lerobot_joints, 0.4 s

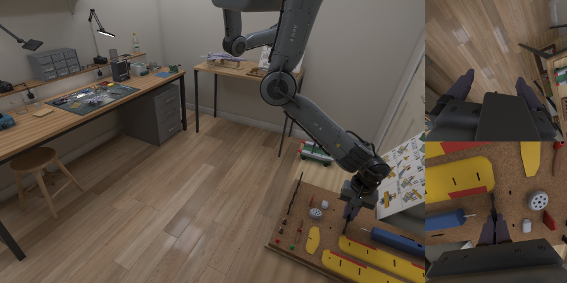R joints -17 -1 44 75 -22 -60 -62, 175 -471 891, 0 0 -100, -61 79 0, 9. L joints 6 8 8 96 29 -105 -37, 449 383 1144, 0 0 -100, 0 -100 0, 94. Torso joints 786. Base. Camera -464 -789 1534, 33 77 -55, 92 -38 1
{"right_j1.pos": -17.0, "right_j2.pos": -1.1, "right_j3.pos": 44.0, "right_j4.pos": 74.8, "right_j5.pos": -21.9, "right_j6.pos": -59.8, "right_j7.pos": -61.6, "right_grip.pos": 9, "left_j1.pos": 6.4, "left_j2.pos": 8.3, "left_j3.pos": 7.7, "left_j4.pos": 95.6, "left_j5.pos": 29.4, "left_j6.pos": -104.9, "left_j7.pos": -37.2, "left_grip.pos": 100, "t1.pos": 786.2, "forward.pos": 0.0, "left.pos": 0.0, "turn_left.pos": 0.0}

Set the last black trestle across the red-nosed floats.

{"right_j1.pos": -20.5, "right_j2.pos": -1.5, "right_j3.pos": 38.4, "right_j4.pos": 84.0, "right_j5.pos": -27.7, "right_j6.pos": -64.3, "right_j7.pos": -65.1, "right_grip.pos": 0, "left_j1.pos": 6.4, "left_j2.pos": 8.2, "left_j3.pos": 7.7, "left_j4.pos": 95.5, "left_j5.pos": 29.4, "left_j6.pos": -104.9, "left_j7.pos": -37.2, "left_grip.pos": 100, "t1.pos": 786.2, "forward.pos": 0.0, "left.pos": 0.1, "turn_left.pos": 0.0}
